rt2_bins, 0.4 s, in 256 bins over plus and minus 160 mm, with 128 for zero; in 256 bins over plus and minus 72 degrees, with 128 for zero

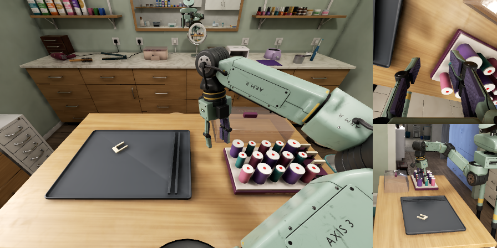R 598 -98 121, -18 -14 -97, 43 -90 5, 50. Base. Camera 242 1 473, 78 1 -63, 1 -100 0

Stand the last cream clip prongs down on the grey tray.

0 135 183 125 124 133 182 148 128 128 128
